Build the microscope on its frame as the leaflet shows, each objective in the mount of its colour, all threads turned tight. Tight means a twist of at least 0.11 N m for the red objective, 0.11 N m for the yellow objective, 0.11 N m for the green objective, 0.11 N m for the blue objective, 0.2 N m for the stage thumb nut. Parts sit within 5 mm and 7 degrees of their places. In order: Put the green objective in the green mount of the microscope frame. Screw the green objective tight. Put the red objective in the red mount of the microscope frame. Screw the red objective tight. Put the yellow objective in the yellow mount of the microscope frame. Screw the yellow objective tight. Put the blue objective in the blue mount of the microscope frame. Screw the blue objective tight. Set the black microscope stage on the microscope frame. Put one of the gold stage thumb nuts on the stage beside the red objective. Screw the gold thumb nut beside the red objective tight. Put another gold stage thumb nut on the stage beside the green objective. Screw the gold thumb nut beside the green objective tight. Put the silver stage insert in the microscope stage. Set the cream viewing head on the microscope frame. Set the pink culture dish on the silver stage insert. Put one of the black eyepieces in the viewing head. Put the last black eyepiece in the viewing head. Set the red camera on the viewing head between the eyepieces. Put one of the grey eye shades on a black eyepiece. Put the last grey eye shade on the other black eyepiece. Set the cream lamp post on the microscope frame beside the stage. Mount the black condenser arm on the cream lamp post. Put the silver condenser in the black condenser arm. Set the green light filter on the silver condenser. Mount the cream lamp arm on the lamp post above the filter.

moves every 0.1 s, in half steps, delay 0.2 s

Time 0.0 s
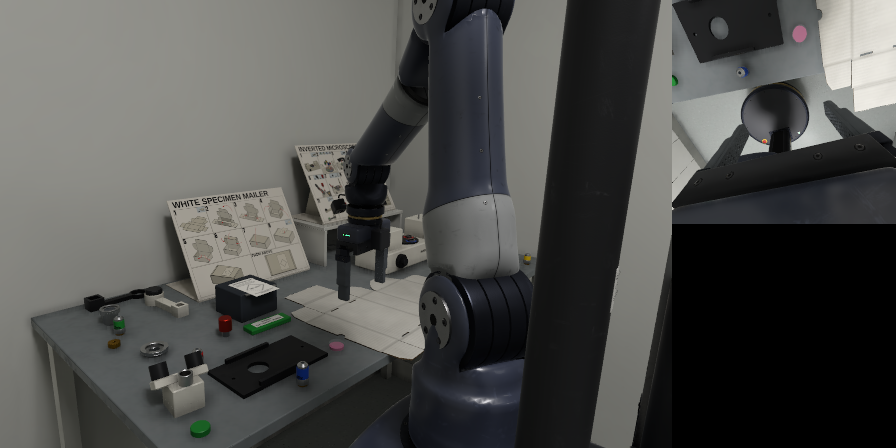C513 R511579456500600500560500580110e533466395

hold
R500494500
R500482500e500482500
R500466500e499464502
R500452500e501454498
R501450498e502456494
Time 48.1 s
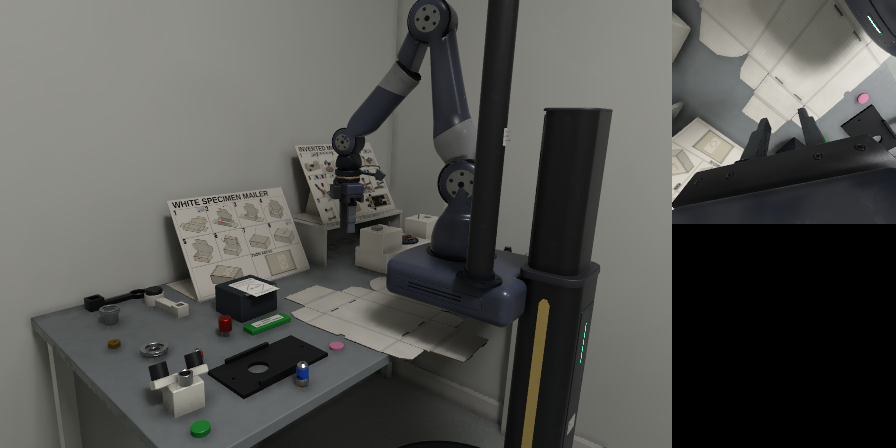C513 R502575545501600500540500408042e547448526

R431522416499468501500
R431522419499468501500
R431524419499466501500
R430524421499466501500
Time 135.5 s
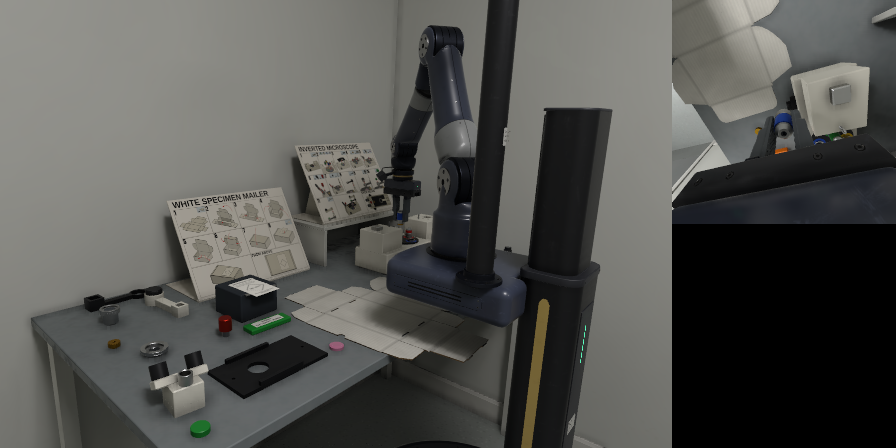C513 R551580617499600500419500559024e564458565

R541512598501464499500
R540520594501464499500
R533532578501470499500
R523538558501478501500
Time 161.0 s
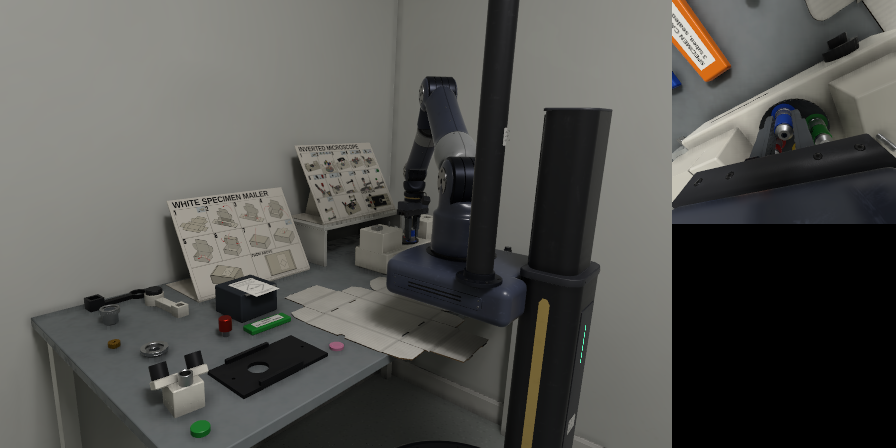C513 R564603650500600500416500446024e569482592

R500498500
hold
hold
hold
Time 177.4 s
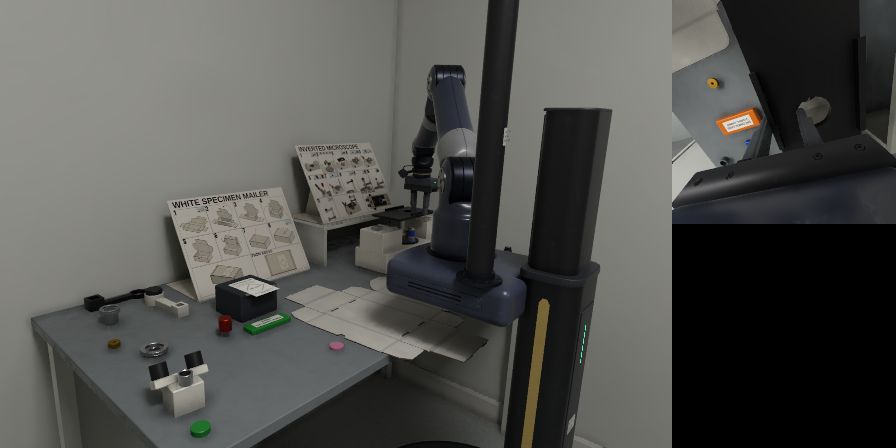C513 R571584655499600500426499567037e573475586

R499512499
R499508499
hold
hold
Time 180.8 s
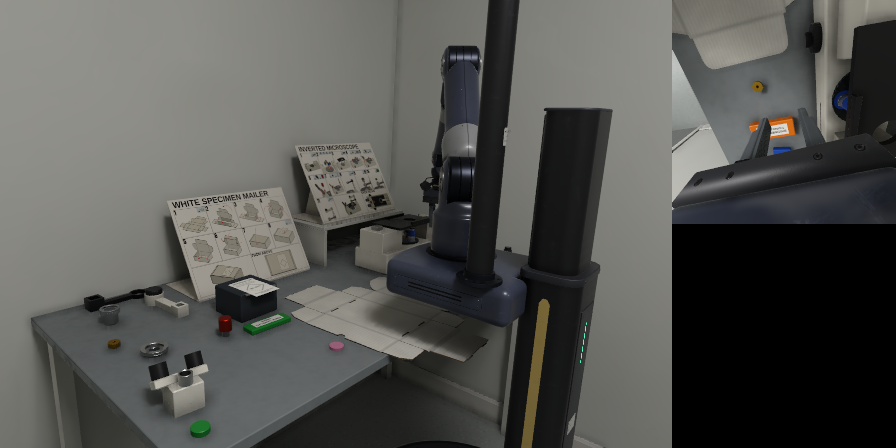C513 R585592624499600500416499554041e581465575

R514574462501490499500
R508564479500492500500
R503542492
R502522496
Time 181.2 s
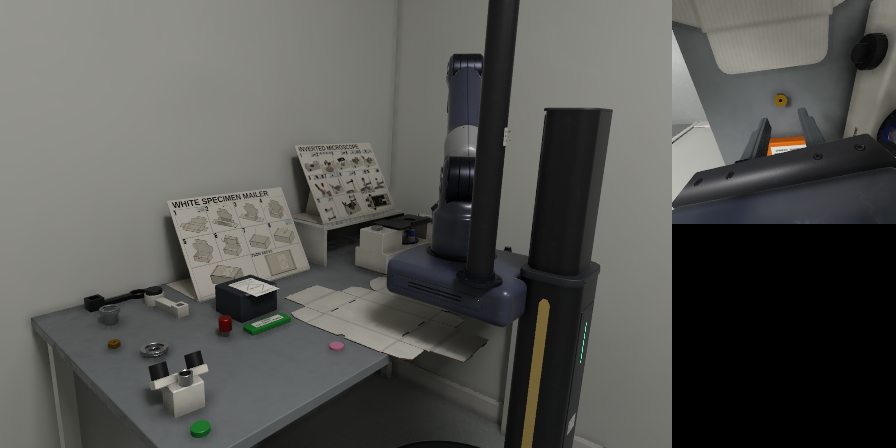C513 R590608613500600500412500547041e585472582

R500508500
hold
hold
hold
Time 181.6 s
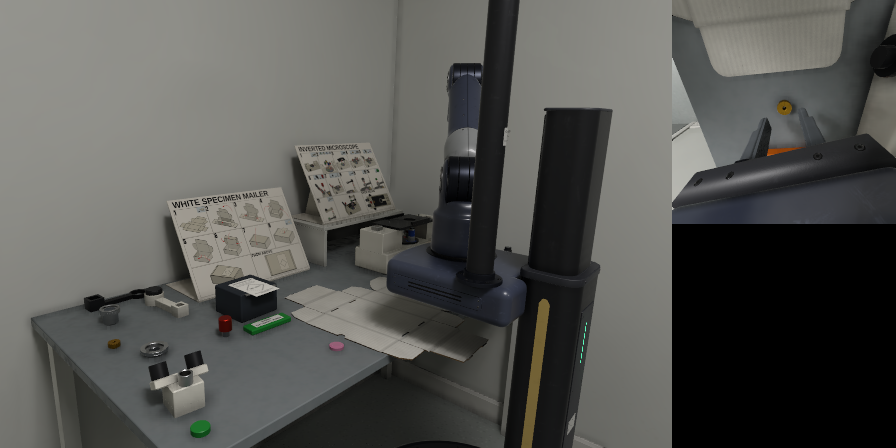C513 R590613613500600500411500546041e586474584

hold
hold
hold
R500500500
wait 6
R501520499
R501538499
R500544500
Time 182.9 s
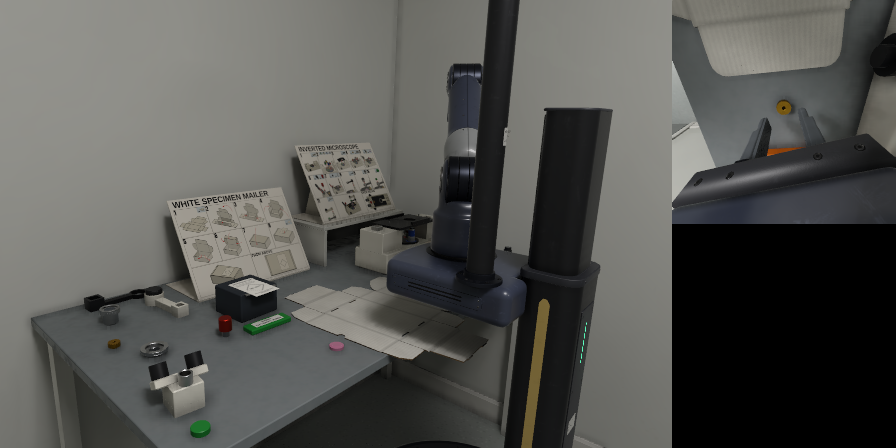C513 R590613613500600500411500546041e586476585

R500540500
R500534500
R500526497
R500514497
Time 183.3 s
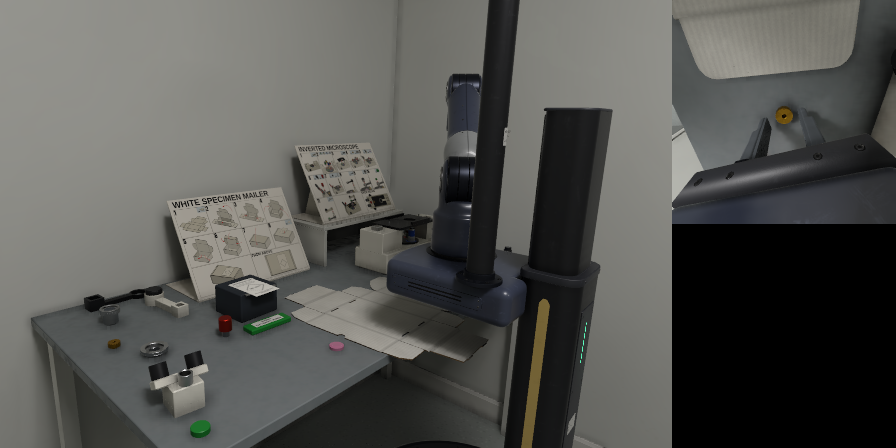C513 R590623613500600500411500546041e587483591

hold
hold
R499498499500500500495
hold
hold
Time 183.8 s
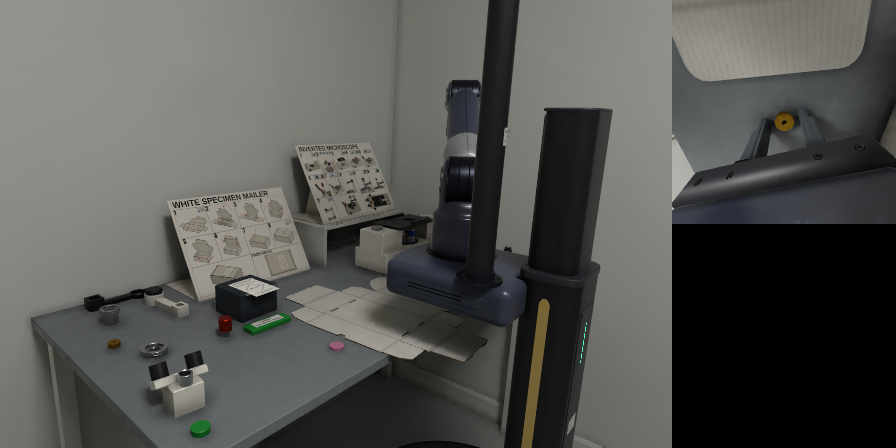C513 R590625613500600500411500546041e587484592

R500500500500500500495
hold
R500500500500500500495
hold
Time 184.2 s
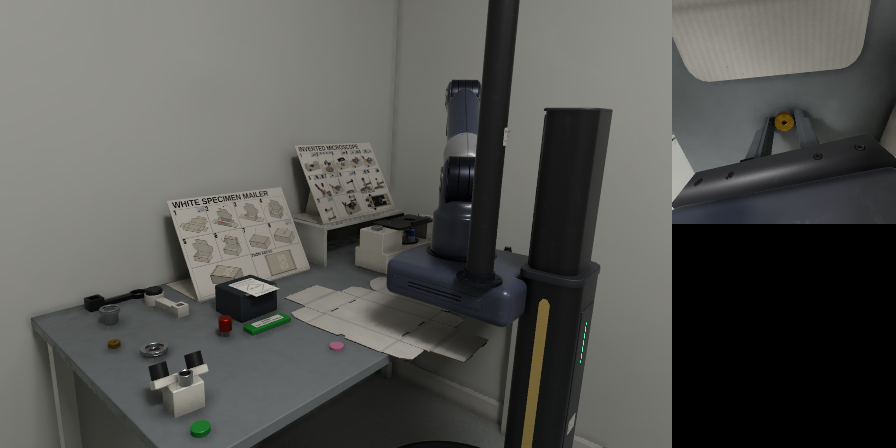C513 R590625613500600500411500546031e587484592

R500498497500500500495
hold
hold
R500500500
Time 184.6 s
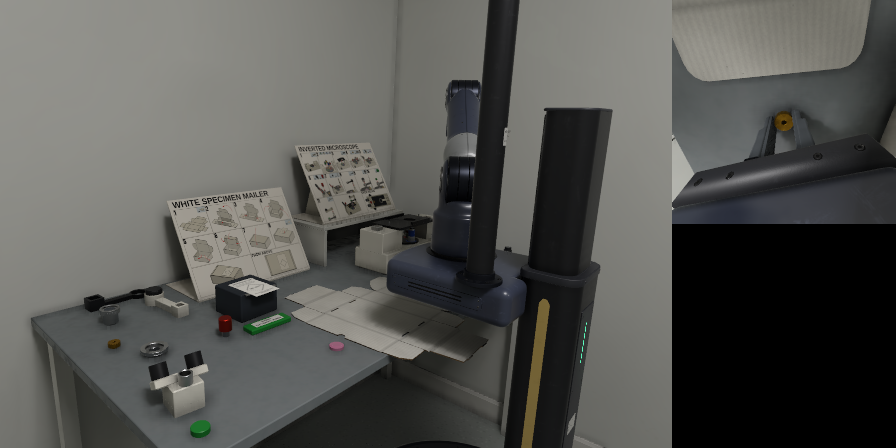C513 R590625613500600500411500546025e587484592

R500500500500500500495
hold
R500498500500500500504
hold
R500484500
R500460500
R497434506
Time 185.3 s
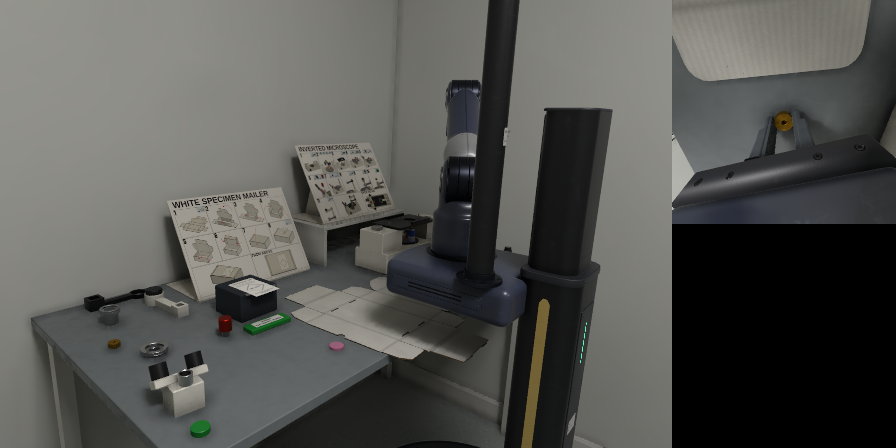C513 R590624613500600500411500546025e587484591

R495414513
R492404527
R490404539
R486410550500500500500
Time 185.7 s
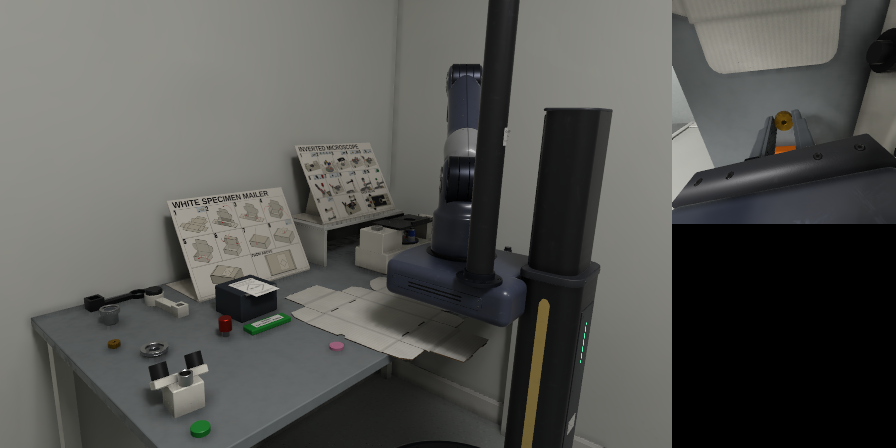C513 R589607616500600500411500546025e584471582

R485416560
R481424569
R480432573
R478436580
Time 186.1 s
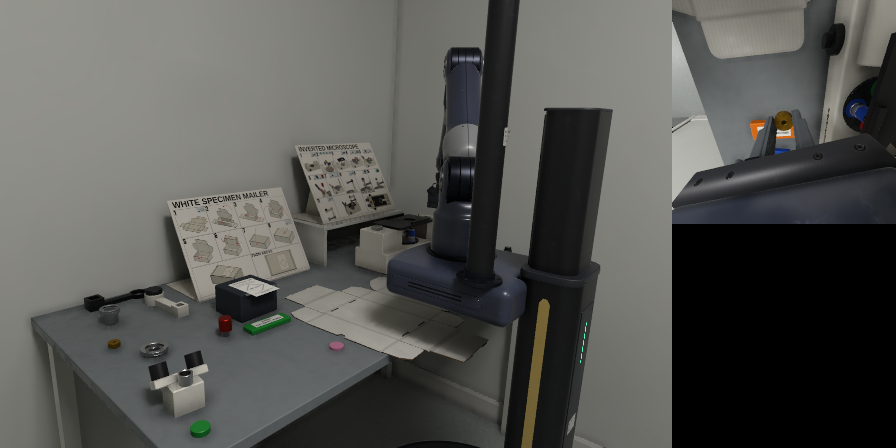C513 R586589629500600500411500546025e580465575

R478442585
R478450588
R476456590
R475464594
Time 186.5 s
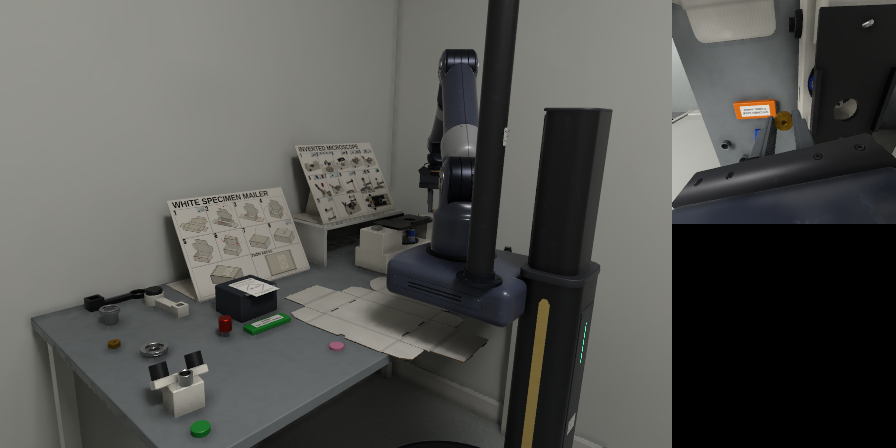C513 R581576647500600499411500546025e577468579

R475474597
R476490587
R483510570
R488518546
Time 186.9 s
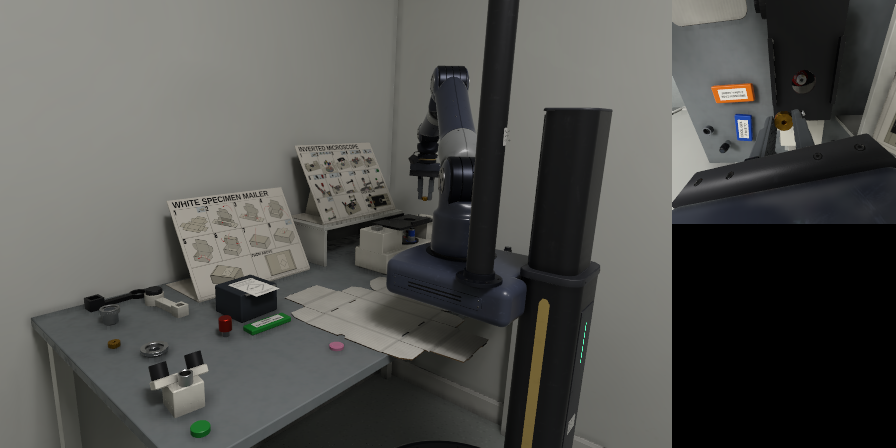C513 R575571667500600499411500546025e575479589

R495516521
R498508504
hold
hold
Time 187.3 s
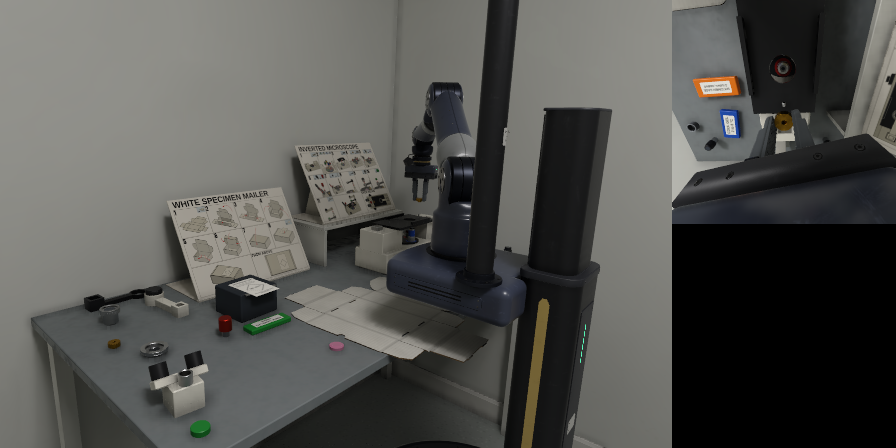C513 R573574674500600500411500546025e574486594

hold
hold
hold
hold
R500498497
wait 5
R500518497
R500538497
R501542499
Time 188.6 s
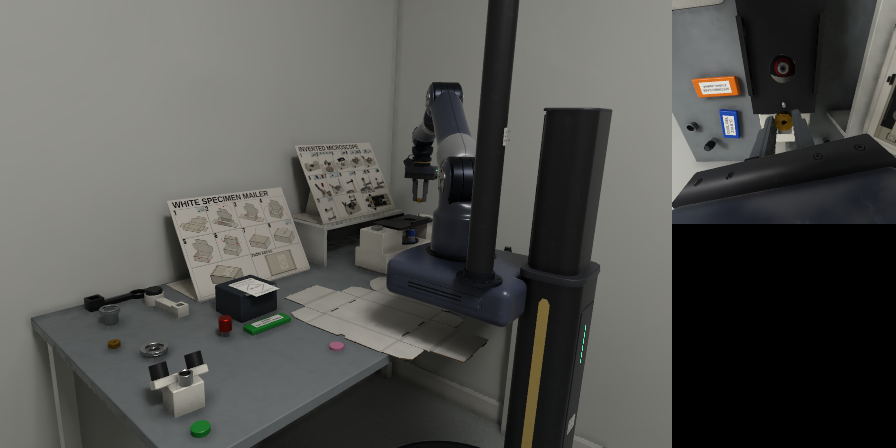C513 R574575674500600500411500546025e574487595

R501536499
R500524497
R500514497
R500510497
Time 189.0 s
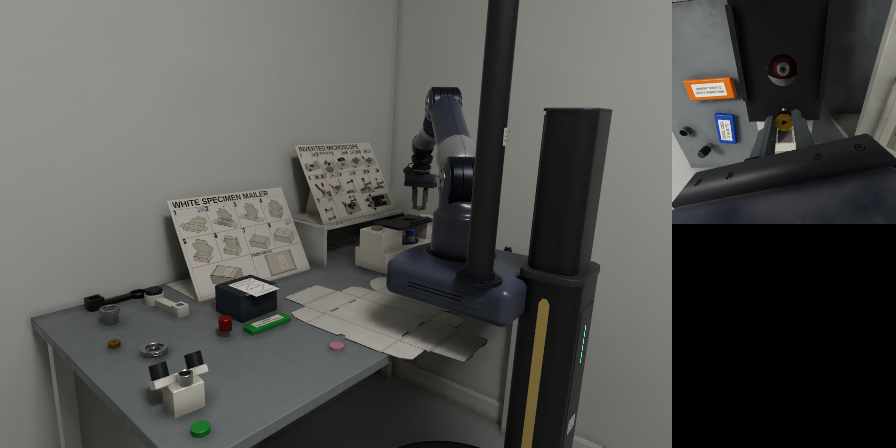C513 R574584674500600500411500546025e574490596

R500510497
R500512497
R500512500
R500506500
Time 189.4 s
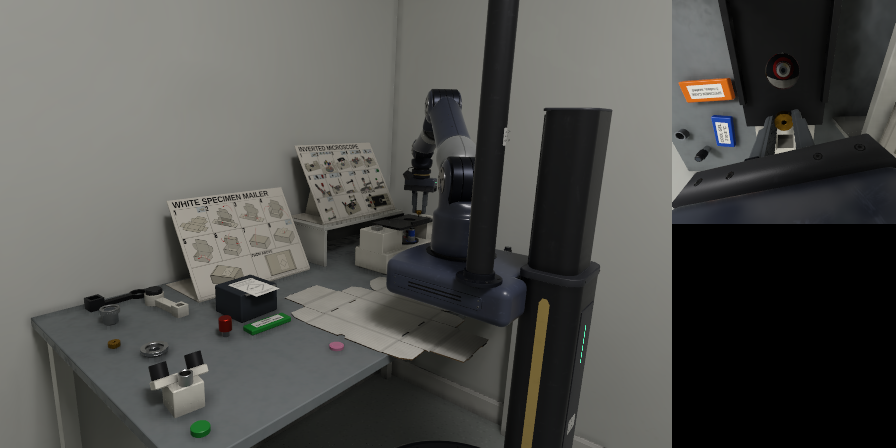C513 R574586673500600500411500546025e574491597

R501502499
hold
hold
R501502499501544499500
R501502499501590499500
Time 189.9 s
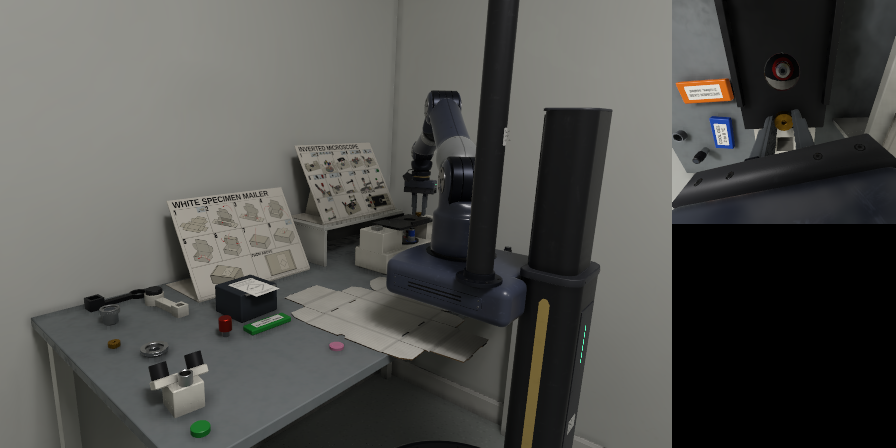C513 R574587674499600500411500546024e574492597

R501502499500606500500
R501502499500606500500
R501502499500608500500
R503502497500610500500
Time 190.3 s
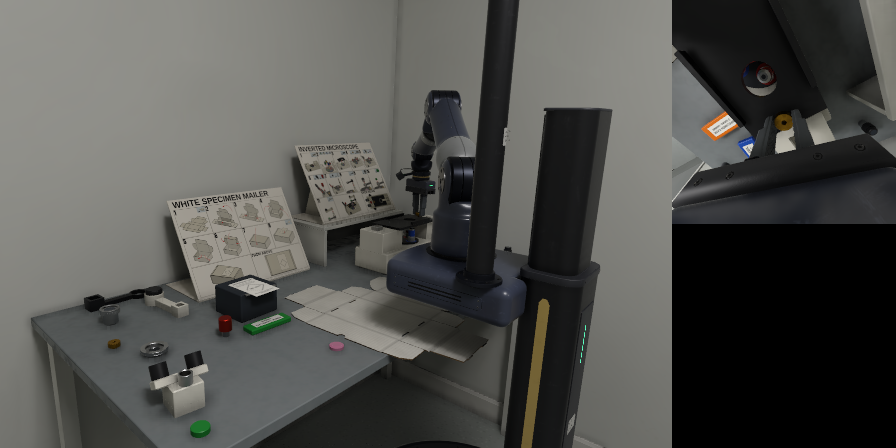C513 R574587674500600500462500592024e574491597

R502502496500608500500
R502502496500610500500
R500502497500608500500
R500502497500608500500
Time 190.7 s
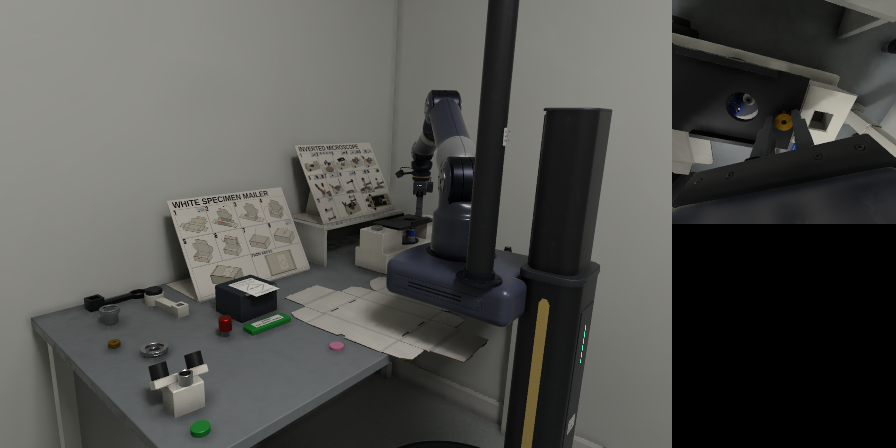C513 R574588673500600500540500592024e574491597

R500502497500608500504
R500502497500608500500
R500502497500608500500
R500502497500608500500
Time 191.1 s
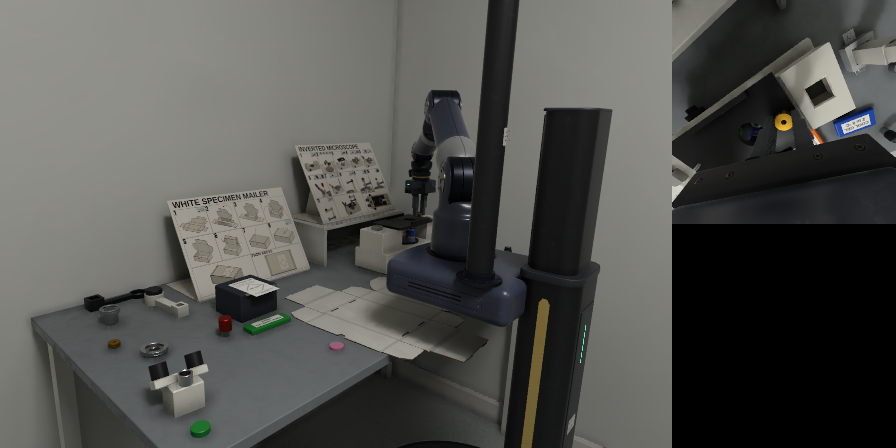C513 R574588673500600500594500535023e574491597

R500502497500608500500
R500502497500608500500
R500502497501608499500
R500502497501608499500
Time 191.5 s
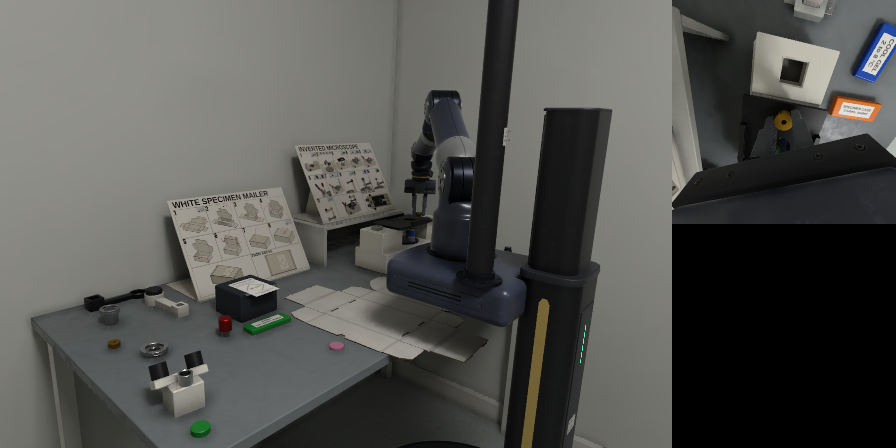C513 R573588673500600500591500458023e574491597

R500502497500608500500
R501502499500608500500
R501502499500608500500
R501502499500608500500
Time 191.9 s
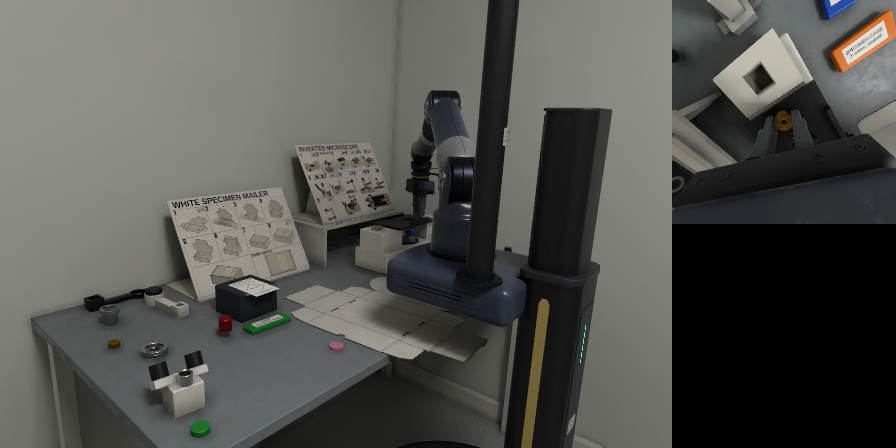C513 R573588673500600500533500405023e574492597

R500502497500610500500
R500502497501608499500
R502502496501608499500
R502502496500610500500
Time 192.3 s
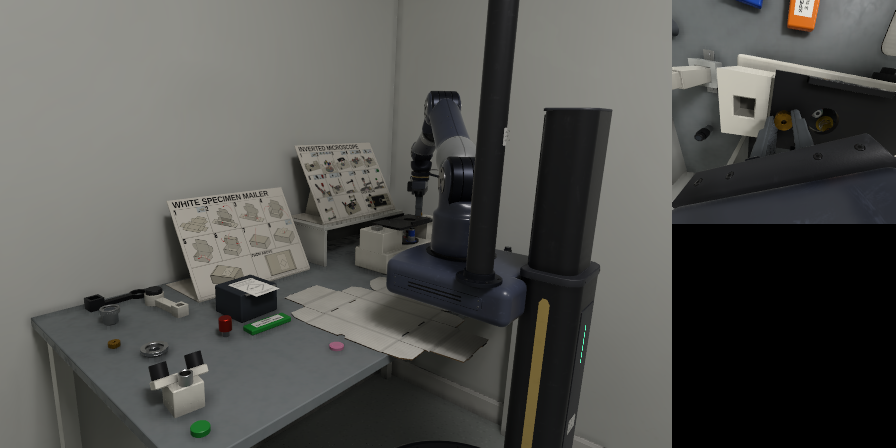C513 R573588674500600500455500410023e574492597

R502502496500608500500
R502502496500600500500
R502502496500564500500
R500502497500524500500
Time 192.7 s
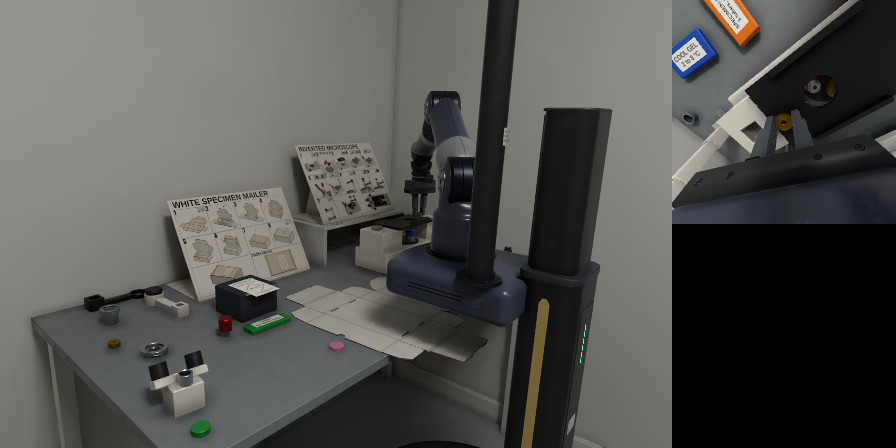C513 R573588674500600500405500468023e574492598

hold
hold
R500502497500502500510
R500502497500502500509
hold
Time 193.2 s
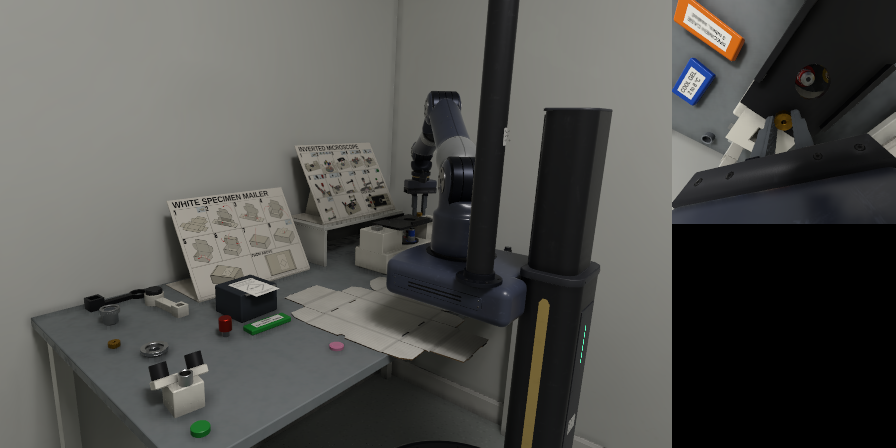C513 R573588674500600500402500478023e574492598

R500498497
R500498497500474500500
R500498497500430500500
R500498497500400500500
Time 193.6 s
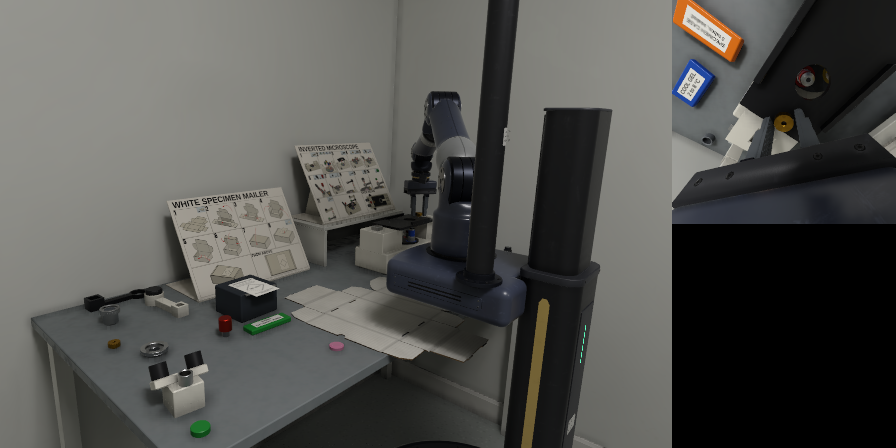C513 R573588673500600499403500476032e574492598

R500496497500390500500
R501496499500390500500
R501498499500390500500
R500498497500388500500
